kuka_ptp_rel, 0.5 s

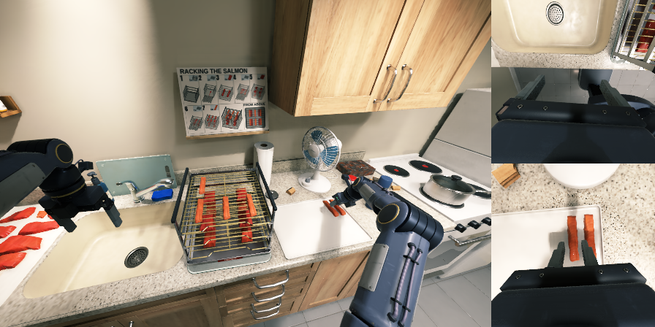R joints 40 50 7 49 -4 50 -44, 612 -572 241, 44 3 -90, 7 -100 0, 32. L joints 14 8 7 78 -21 91 -8, 418 369 494, 0 0 -100, 0 -100 0, 110. Torso joints 581. Base. Head -8 32. Camera 62 -13 887, 84 -12 -53, -14 -99 0

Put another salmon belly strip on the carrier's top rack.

R: PTP_REL {A1 -0.08, A2 3.84, A3 0.06, A4 -1.83, A5 0.15, A6 -2.91, A7 -0.03}
